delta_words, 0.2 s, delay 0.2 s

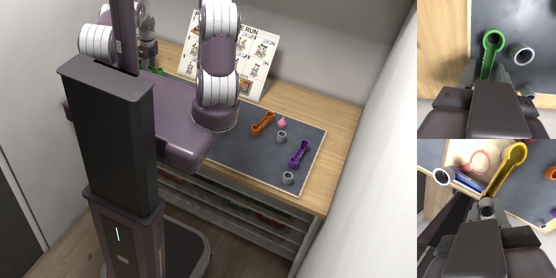R 42 946 1047, 0 100 -1, 97 0 25, 33. L -214 1071 1497, 0 100 -1, -48 -1 -88, 48. Base. Camera 1111, 4 72 70, 100 -6 0

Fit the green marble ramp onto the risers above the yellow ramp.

R down 18 tipaway 0 close 10 L down 10 near 1 tipaway 0 close 45 B500500500
